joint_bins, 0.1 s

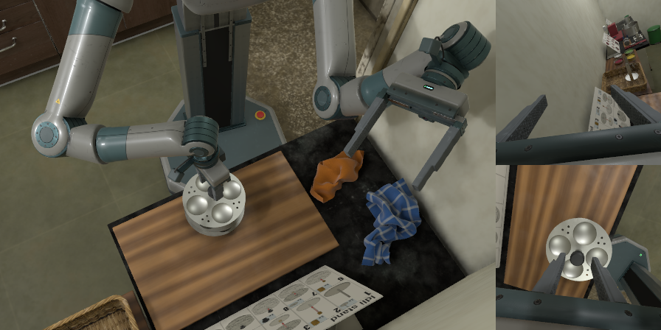R joints 44 38 -57 122 -120 105 139, 490 -177 190, 4 5 -100, -94 -32 -5, 52. L joints 56 -13 19 111 42 -113 127, 707 79 599, 56 -77 -29, -81 -44 -39, 128. Torso joints 884. Camera 973 -290 1355, -40 17 -90, 31 95 4

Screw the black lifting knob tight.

119 141 137 137 131 112 123 103 128 128 128 128 128 128 128 255 128
